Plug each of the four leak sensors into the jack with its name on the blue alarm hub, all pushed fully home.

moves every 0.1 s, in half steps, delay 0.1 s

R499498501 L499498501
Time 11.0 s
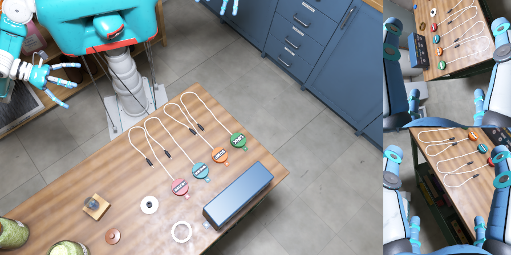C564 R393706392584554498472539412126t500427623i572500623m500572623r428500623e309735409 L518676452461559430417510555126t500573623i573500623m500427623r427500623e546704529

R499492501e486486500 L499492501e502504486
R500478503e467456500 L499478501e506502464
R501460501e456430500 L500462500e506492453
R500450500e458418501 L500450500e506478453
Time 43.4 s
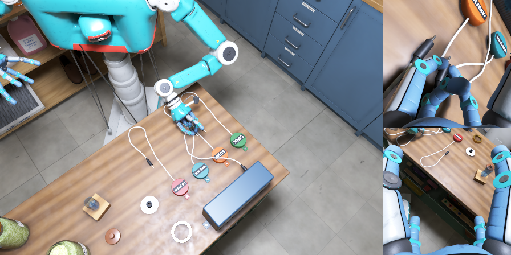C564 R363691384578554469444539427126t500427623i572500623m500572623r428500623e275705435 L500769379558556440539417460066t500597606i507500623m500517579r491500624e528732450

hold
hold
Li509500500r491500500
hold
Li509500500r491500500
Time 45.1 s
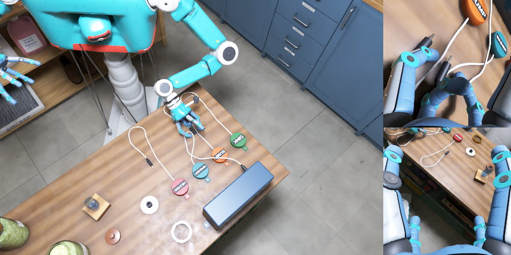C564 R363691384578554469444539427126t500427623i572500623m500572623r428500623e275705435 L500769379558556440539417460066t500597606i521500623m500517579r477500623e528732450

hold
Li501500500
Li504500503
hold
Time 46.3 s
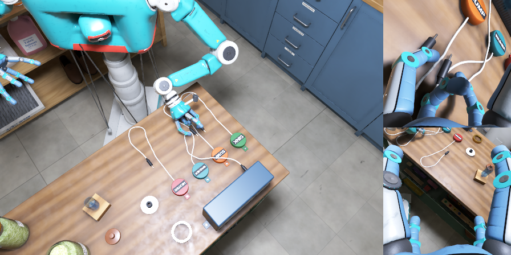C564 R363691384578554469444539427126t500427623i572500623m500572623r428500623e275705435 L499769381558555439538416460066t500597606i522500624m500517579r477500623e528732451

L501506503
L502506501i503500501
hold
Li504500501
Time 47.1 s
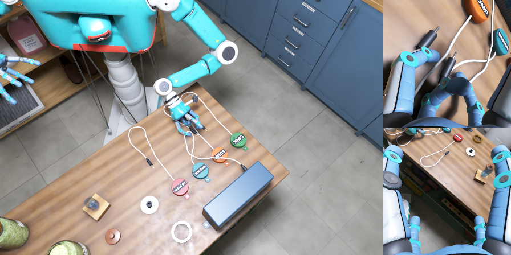C564 R363691384578554469444539427126t500427623i572500623m500572623r428500623e275705435 L499770381558555440538416460066t500597606i523500623m500518579r477500623e528732451

Li500500501
Li498500501
Li497500500
Li496500499
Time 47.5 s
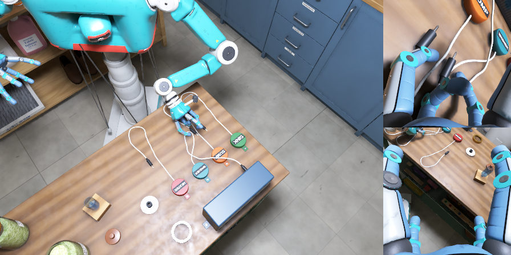C564 R363691384578554469444539427126t500427623i572500623m500572623r428500623e275705435 L499770381558555440538416460066t500597606i523500624m500518579r477500623e528732451

Li495500498
Li496500498
Li499500499
Li502500500
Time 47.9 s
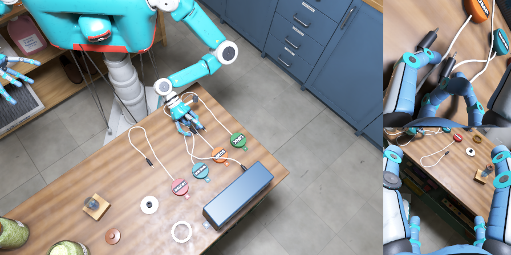C564 R363691384578554469444539427126t500427623i572500623m500572623r428500623e275705435 L499770381557555439538417460065t500597606i519500623m500518578r477500623e528732451

Li503500501
hold
Li503500501
Li504500501
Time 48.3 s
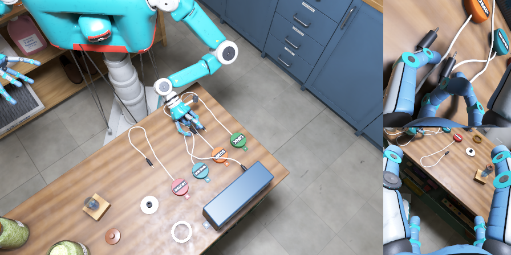C564 R363691384578554469444539427126t500427623i572500623m500572623r428500623e275705435 L499770381557555439538417460065t500597606i520500623m500518578r477500623e528732451

Li505500501
Li505500502
hold
hold
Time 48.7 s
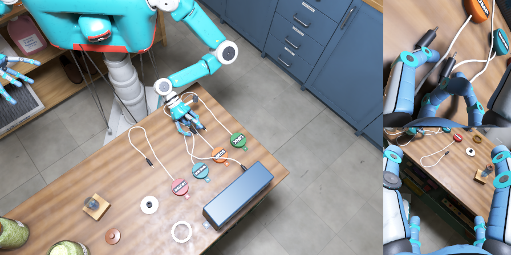C564 R363691384578554469444539427126t500427623i572500623m500572623r428500623e275705435 L499770381557555439538417460065t500597606i522500623m500518578r477500623e528732451

Li502500501
Li501500500
Li492500500r503500500
Li489500499
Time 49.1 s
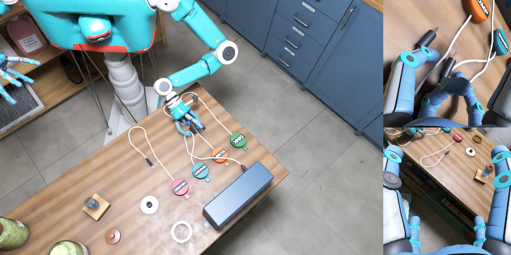C564 R363691384578554469444539427126t500427623i572500623m500572623r428500623e275705435 L499770381558555439538416460066t500597606i523500624m500518578r477500623e528732451

Li489500499
hold
Li494500499
hold
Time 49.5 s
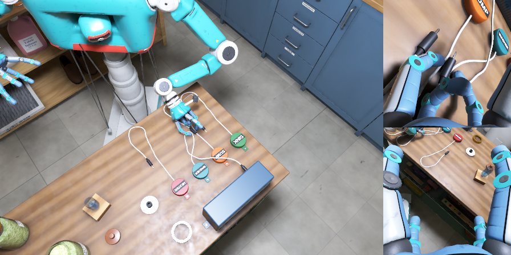C564 R363691384578554469444539427126t500427623i572500623m500572623r428500623e275705435 L499770381557555439538417460065t500597606i512500623m500518578r480500623e528732451

hold
hold
hold
hold
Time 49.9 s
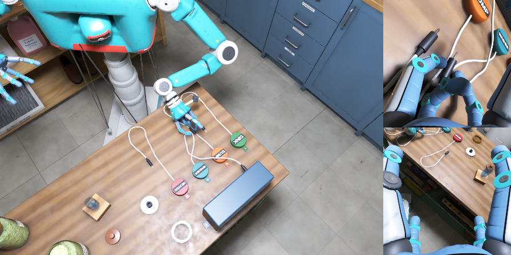C564 R363691384578554469444539427126t500427623i572500623m500572623r428500623e275705435 L499770381557555439538417460065t500597606i510500623m500518578r480500623e528732451

Li492500498r510500500
Li493500498
Li495500498r511500499
Li495500498r512500497
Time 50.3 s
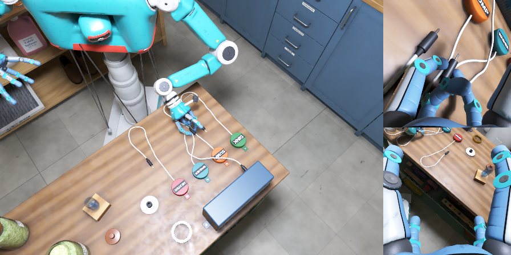C564 R363691384578554469444539427126t500427623i572500623m500572623r428500623e275705435 L499770381557555439538417460065t500597606i507500623m500518578r484500625e528732451

Li492500496r514500496
Li489500494r514500495
Li486500491
Li483500489
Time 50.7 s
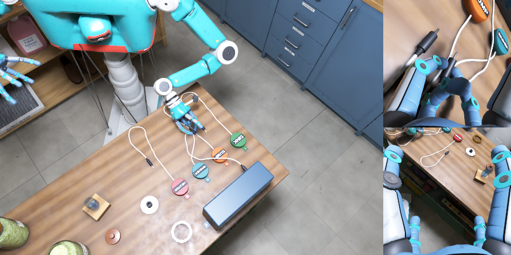C564 R363691384578554469444539427126t500427623i572500623m500572623r428500623e275705435 L499770381557555439538417460065t500597606i508500623m500518578r487500626e528732451

Li482500488
hold
hold
hold
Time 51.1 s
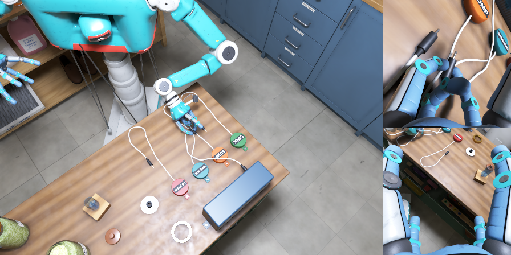C564 R363691384578554469444539427126t500427623i572500623m500572623r428500623e275705435 L499770381557555439538416461066t500597606i506500622m500517579r486500626e528732451

L500494500
L500488500
L503478499
L502472501
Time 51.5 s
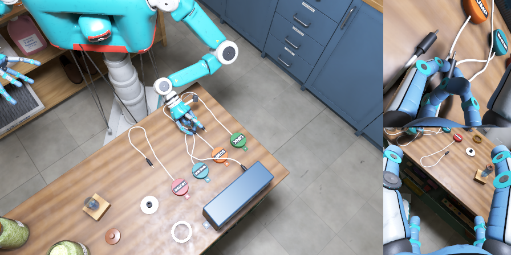C564 R363691384578554469444539427126t500427623i572500623m500572623r428500623e275705435 L499769381558555440538417460066t500597606i503500620m500517579r484500627e529732451

L503470499
L504470495
L503480497
hold
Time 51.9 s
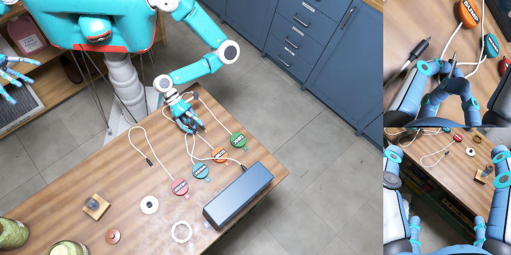C564 R363691384578554469444539427126t500427623i572500623m500572623r428500623e275705435 L499763380557555440538417460066t500597606i502500620m500517579r484500627e530730450

hold
hold
Li499500500r515500493
Li499500500
hold
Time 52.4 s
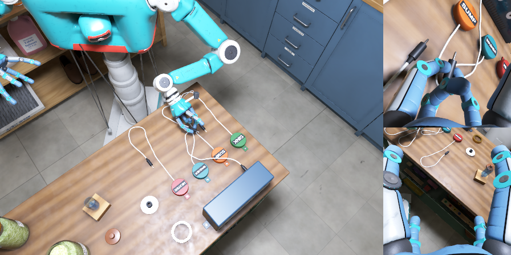C564 R363691384578554469444539427126t500427623i572500623m500572623r428500623e275705435 L499763380558555440538417460066t500597606i504500621m500517579r484500627e530730450

Li496500497
Li491500494r513500493
Li487500491
hold
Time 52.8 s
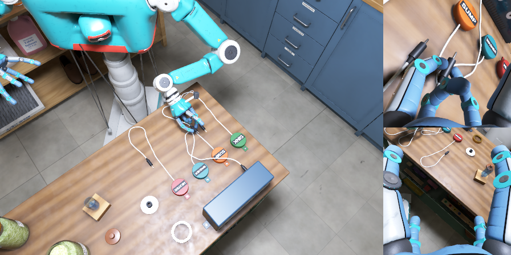C564 R363691384578554469444539427126t500427623i572500623m500572623r428500623e275705435 L499763380558555440538417460066t500597606i507500622m500517579r487500625e530730450

hold
hold
hold
L505490493500502500500
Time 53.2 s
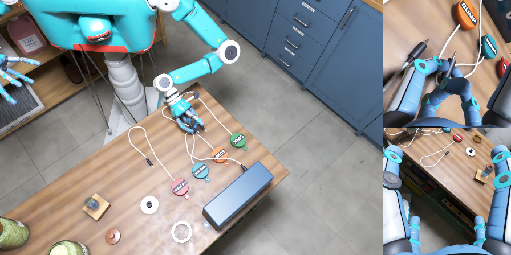C564 R363691384578554469444539427126t500427623i572500623m500572623r428500623e275705435 L499763380558555440538417460066t500597606i505500620m500517579r486500626e530730450

L511482485
L516478472502502501500
L519478460504506502500
L522480444503508503500
